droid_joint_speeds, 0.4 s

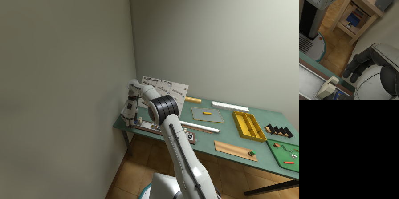R joints -37 52 63 -119 -116 76, 485 399 61, 1 -1 -100, -100 8 -1, 40, tips 21 36 176, 34 98 178, 9 98 177, -14 57 94, -31 56 84. Torso joints 478. Base. Camera 23 175 752, 73 15 -67, 20 -98 0

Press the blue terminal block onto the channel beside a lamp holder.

[0.00, 0.00, 0.00, 0.00, 0.00, 0.00, 0.69, 0.002, -0.003, 0.000, 0.000, 0.000, 0.000, 0.000, 0.000, 0.000, 0.000, 0.000, 0.000, 0.000, 0.000, 0.000, -0.001, 0.000, 0.000, 0.000]
